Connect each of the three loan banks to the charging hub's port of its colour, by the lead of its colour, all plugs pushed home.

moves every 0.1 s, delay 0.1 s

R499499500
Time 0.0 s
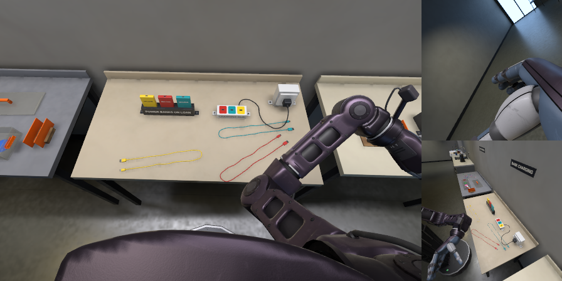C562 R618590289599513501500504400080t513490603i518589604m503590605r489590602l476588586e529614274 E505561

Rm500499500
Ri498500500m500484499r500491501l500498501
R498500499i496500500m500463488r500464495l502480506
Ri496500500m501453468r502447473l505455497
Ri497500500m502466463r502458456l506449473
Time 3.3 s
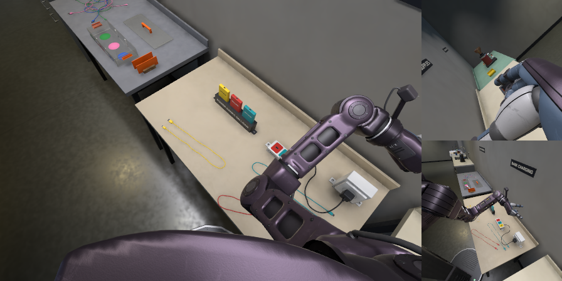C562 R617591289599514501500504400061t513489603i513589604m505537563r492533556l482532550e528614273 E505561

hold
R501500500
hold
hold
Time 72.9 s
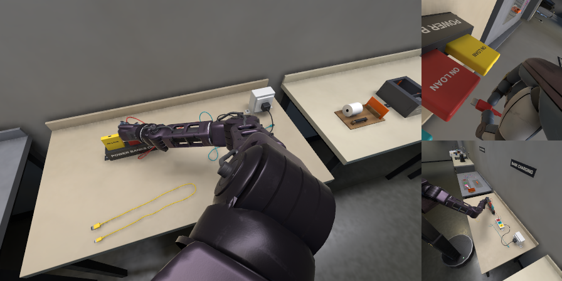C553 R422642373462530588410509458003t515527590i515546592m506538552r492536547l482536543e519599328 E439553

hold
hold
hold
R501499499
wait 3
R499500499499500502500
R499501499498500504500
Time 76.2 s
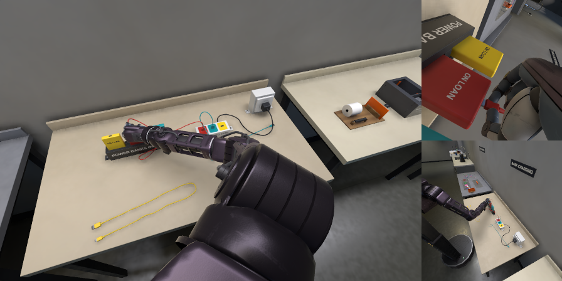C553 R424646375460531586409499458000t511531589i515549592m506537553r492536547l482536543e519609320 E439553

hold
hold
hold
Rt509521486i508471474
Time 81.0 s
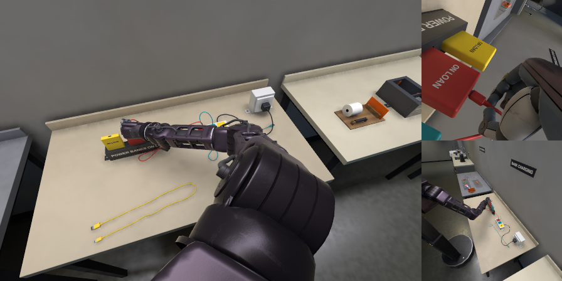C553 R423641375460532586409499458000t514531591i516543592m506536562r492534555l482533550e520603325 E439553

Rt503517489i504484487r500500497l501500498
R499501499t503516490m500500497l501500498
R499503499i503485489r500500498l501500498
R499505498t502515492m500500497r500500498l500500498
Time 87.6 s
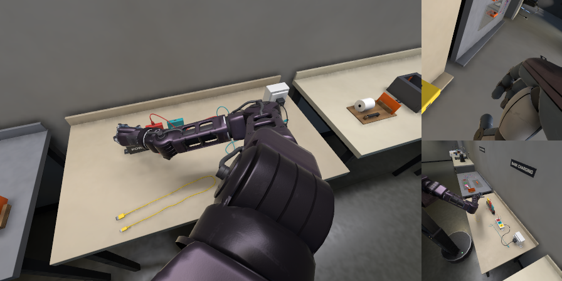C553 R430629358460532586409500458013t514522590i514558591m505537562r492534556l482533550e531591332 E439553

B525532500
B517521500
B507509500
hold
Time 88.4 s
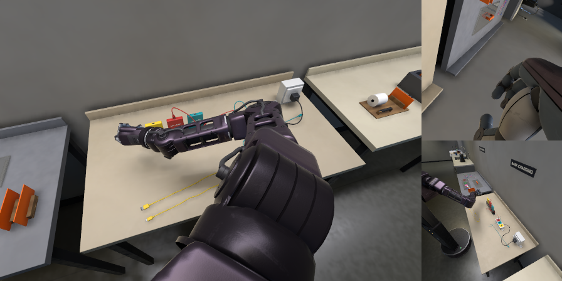C553 R430629359460532586409499458013t514522590i514558591m505537562r492534556l482533550e530591331 E439553

hold
hold
hold
R501500496498502501500
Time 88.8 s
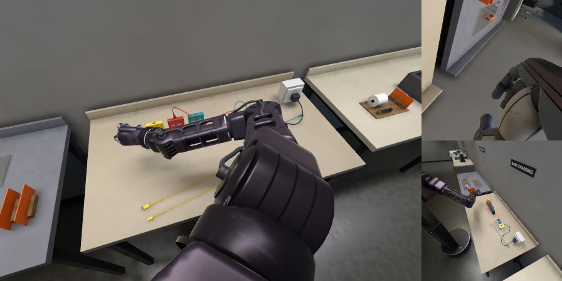C553 R430629359460532586409499458013t514522590i514558591m505537562r492534556l482533550e531591332 E439553

R502500491494504502500
R504500485489508503500
R505501481485511505500
R507502478482513506500
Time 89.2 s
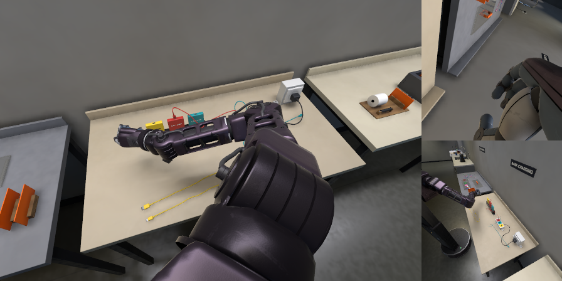C553 R431629356464538585407494463013t514522590i514558591m505537562r492534556l482533550e531592331 E439553

R508502476481514506500
R508501476481514506500
R507502476481514507500
R507502477481515506500
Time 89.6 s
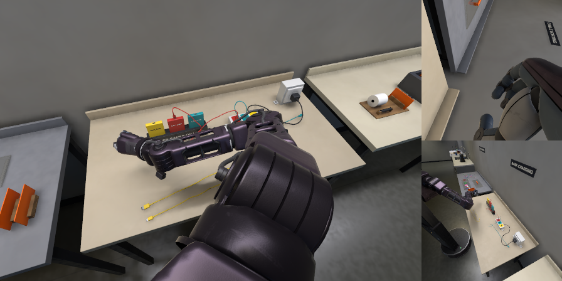C553 R435631345477560577403477489013t514522590i514558591m505537562r492534556l482533550e532598327 E439553

R508502477480515506500
R508502477481514506500
R508502477481514507500e501511489
R508502477481514506500
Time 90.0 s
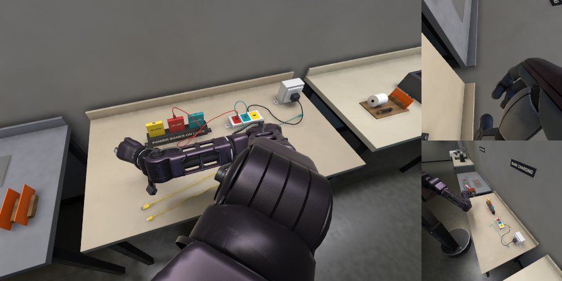C553 R439633335485577562406469516013t514522590i514558591m505537562r492534556l482533550e532603322 E439553

R508503477481514506500
R508503478481514506500
R509503478481514506500
R509507478481514506500
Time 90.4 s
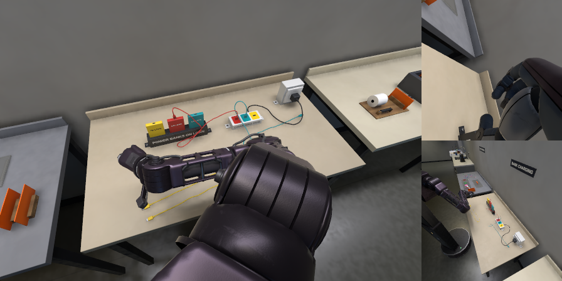C553 R442634327488589544414469540013t514522590i514558591m505537562r492534556l482533550e533608317 E439553

R509513478482513506500
R509521477483513506500
R509527477484512505500
R508532478485511505500e511511476
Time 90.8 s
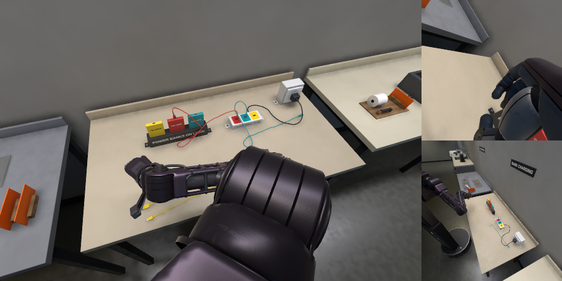C553 R446641316485597519428476565013t514522590i514558591m505537562r492534556l482533550e536615305 E439553

R509535478485510505500
R509536478485511505500
R509535478485511504500
R509534478486510504500
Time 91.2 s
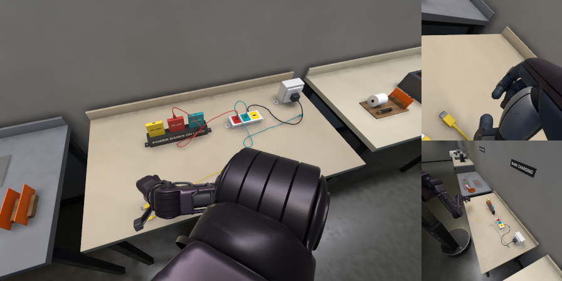C553 R449653308480598502439486578013t514522590i514558591m505537562r492534556l482533550e540618298 E439553

R508532480487509504500
R506525485490508503500
R504516490493505502500
R502508495
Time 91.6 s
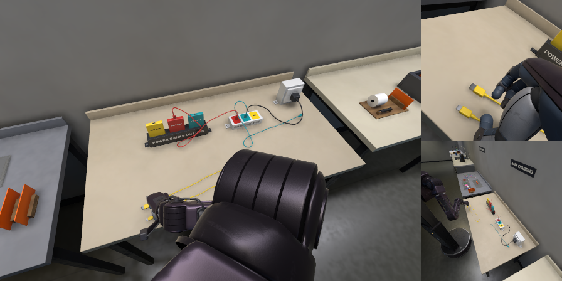C553 R453666300474596488451498587013t514522590i514558591m505537562r492534556l482533550e543620287 E439553

Re501499502
R499500499500500500500
hold
hold
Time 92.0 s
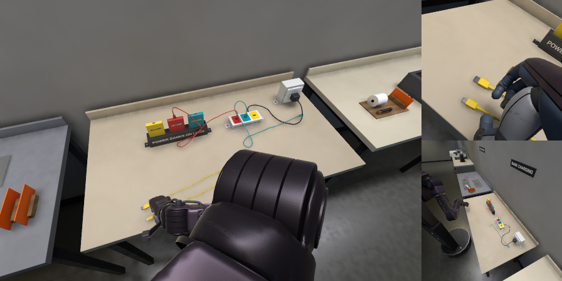C553 R453668298473595485452500588013t514522590i514558591m505537562r492534556l482533550e544620287 E439553

hold
R499500500
R498500500
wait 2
R499500500
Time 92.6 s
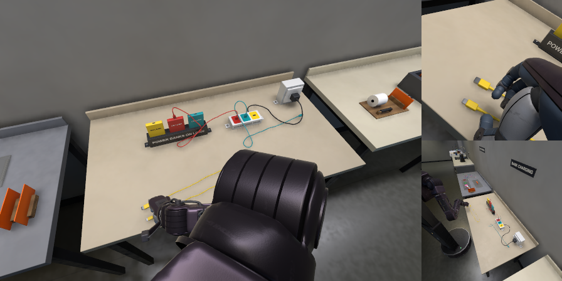C553 R453668299473595485452500588013t514522590i514558591m505537562r492534556l482533550e544620287 E439553

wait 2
R498503500
R496507501500501500500
R492513503
R489518505500502500500
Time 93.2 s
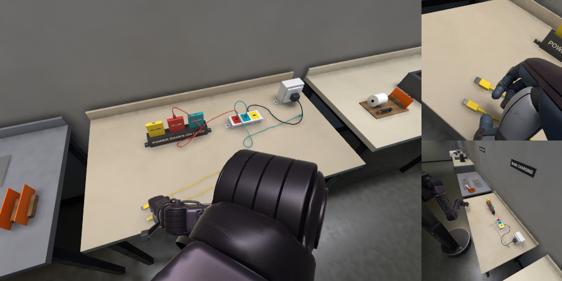C553 R452669299473595485453500588013t514522590i514558591m505537562r492534556l482533550e543621286 E439553

R488520506
R490520505501501500500
R494516503501501500500
R497513501
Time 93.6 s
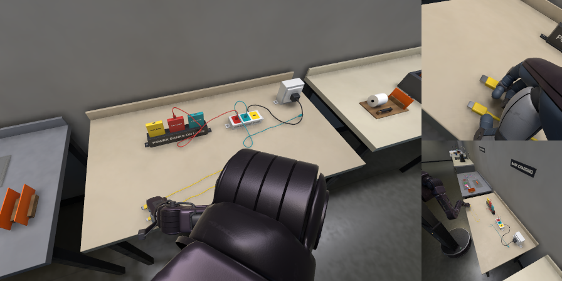C553 R448677301473595486454500589013t514522590i514558591m505537562r492534556l482533550e538623285 E439553

R498508500
R499505500
R500504499500500500500
hold
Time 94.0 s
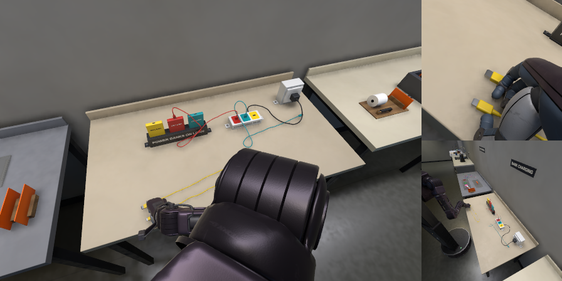C553 R447680302472595486455499589012t514522589i514557591m505537562r492534556l482533550e536624284 E439553

Rt500499502i500500501
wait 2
Rt500504501i500496501
hold
Ri500495501
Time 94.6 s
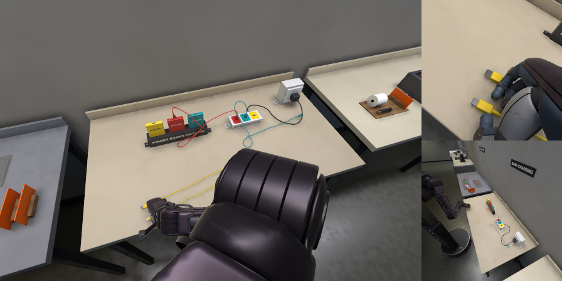C553 R447680302472595486455500589010t515523590i515555591m505537562r492534556l482533550e536624284 E439553

R499504500i501495500
Ri501495500
Rt499498501i500495501
Rt499497501i500496501
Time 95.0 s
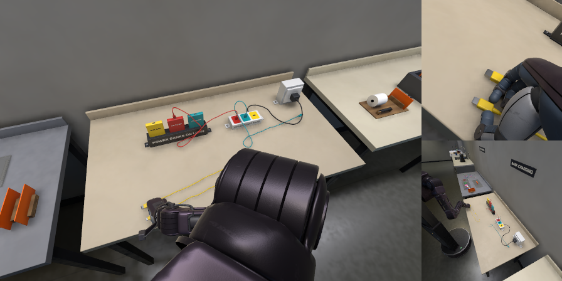C553 R447680302472595486455500589005t515525590i516549591m505537562r492534556l482533550e536624284 E439553

Ri500496501
Ri500495500
Rt499500501i500497500
Rt501510497i502492495m500500499r500500499l501500499
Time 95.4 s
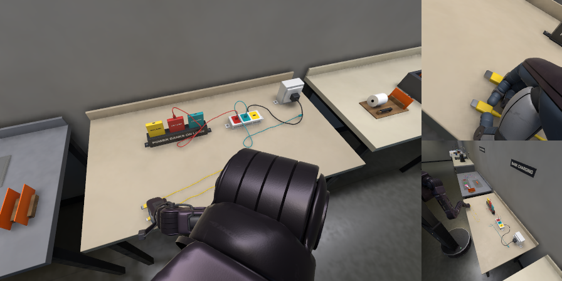C553 R447680302472595487455499589005t515523590i516545592m505536562r492534556l482533550e536624284 E439553

Rt502520490i504485487m500500497r500500497l501500498
Rt503526484i505479480
Rt502525485m500500497l501500498
R499502500t503526484i505476479m500500497r500500498l501500498
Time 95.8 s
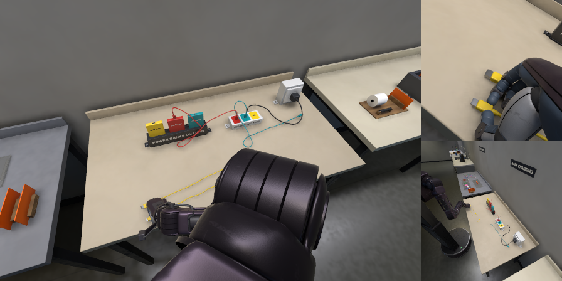C553 R447680302472595486455499589002t515526590i516546592m505537559r492534553l482533548e536624284 E439553

R500501500r500500498
R500496500t503525482i506476477m500500497r500500498l500500498e502498505
R500488500502499499500
R500477500505497498500t503523483i506477478m500500498r500500498l500500498
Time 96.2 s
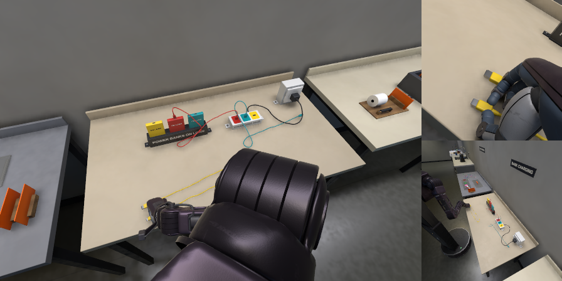C553 R448678302473595487454499589002t515527591i516546593m505537555r492533551l482533546e537623285 E439553

R502468499508494496500t503519488i505479483m500500498r500500498
R503462499511492495500t502515491i504483487m500500498r500500498l500501498
R504458500514491495500t502514492i504484488m500501498r500501498
R504456500515490494500t501517489i504482485
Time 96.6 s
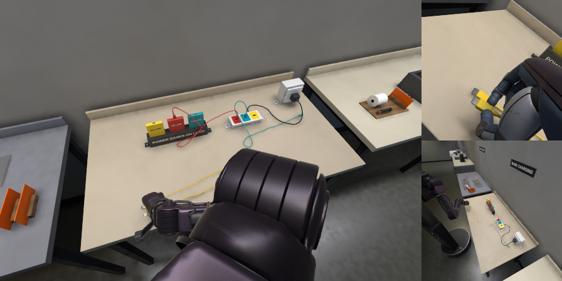C553 R449666302478598497447491584002t516527591i515546593m505537553r492533549l482533544e539622288 E439553

R504456499515489494500t502519487i505480483l500501499e501497509
R503458499514490494500t502522485i506478480r500501499e499501499
R503459499513491494500t502524483i506476478e498504490
R503466499511492495500t503525482i507476477r499501500l500501500e497505484
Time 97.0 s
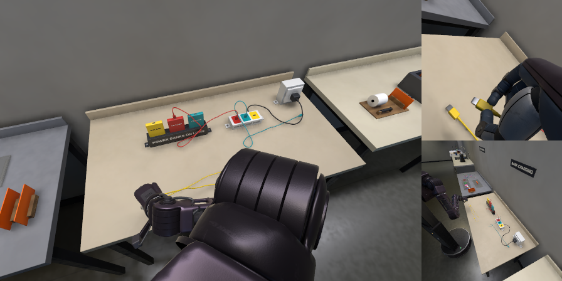C553 R451645303486598516433479571002t516527591i516546593m505538552r492535547l482534543e539621289 E439553

R502476500508494496500r499501500e498506481
R501487500505497498500e498505483
R500495499t502521485i506478481r500501499e499502490
Rt501517489i505481485m500501499l500500499
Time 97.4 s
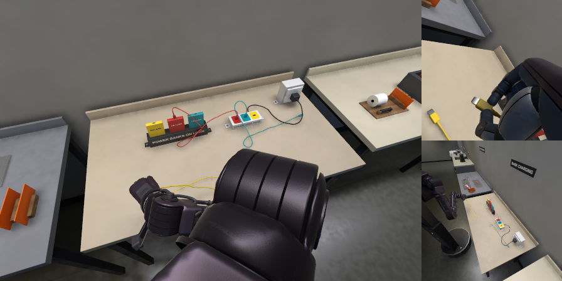C553 R452638303488597523428476565002t516527591i515546593m505538552r491535547l482535543e538623284 E439553

Rt500513492i503485489r500501499
Rt500511493i503486490
hold
hold
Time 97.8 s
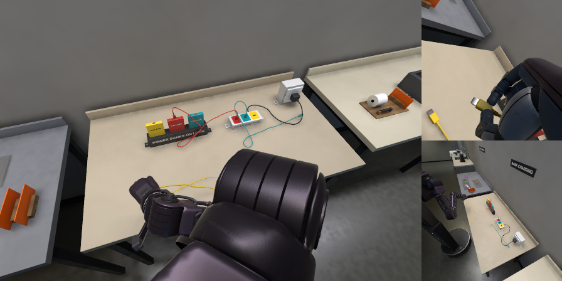C553 R452639303488597523428476565003t516527591i516546593m505539551r491536546l481535542e538623283 E439553

hold
R499499503502498499500e500500501
R498498508505497498500m500499501l500500501e500500502
R497496516508494497500e500499505
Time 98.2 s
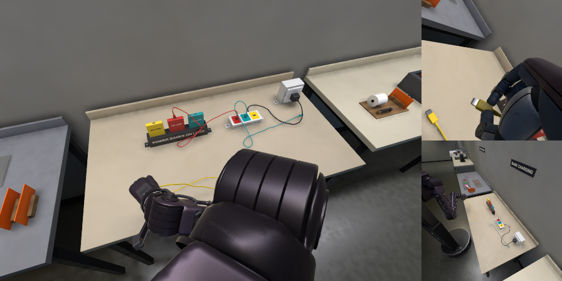C553 R452638304489596525427475564003t515526590i516546592m505539551r491536546l481535542e538623283 E439553

R496495523511491495500e501497508
R496494529514489494500e503495515
R496493533517488494500t501515492i503484488l501500500e505490527
R496493536518487493500t501517490i504482486e507486536
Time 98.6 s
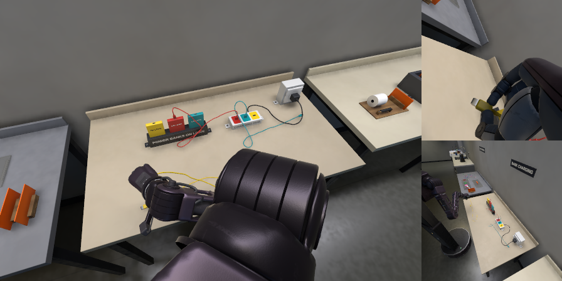C553 R451636315491591539418471549003t515526590i516546592m505538552r491536546l481535543e539622286 E439553

R496493536518486493500e508482539
R496493536518487493500t501512494i503486490e508479538
R496494535517487493500t501513493i503485489e508477536
R496493535517487493500t500512494i503486491
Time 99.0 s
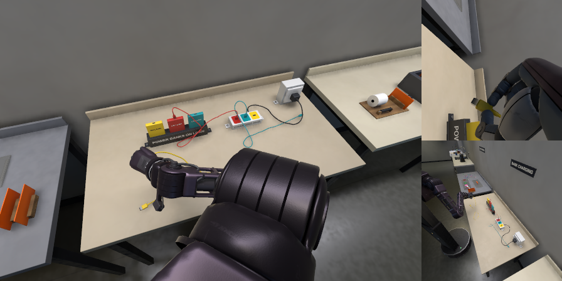C553 R450633330490579560408470525003t515526591i516546592m505538552r491536546l482535543e541616301 E439553

R496493535517486494500
R496493535517487494500
R497495535517487493500
R497497535517487493500
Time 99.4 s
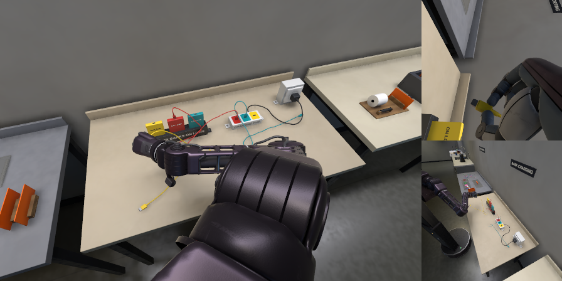C553 R448630348483562577403478497003t515526591i516546593m505538552r491536546l482535543e544603316 E439553

R497500535516488494500
R497504535515488494500
R497508534515489494500
R497510534514489495500
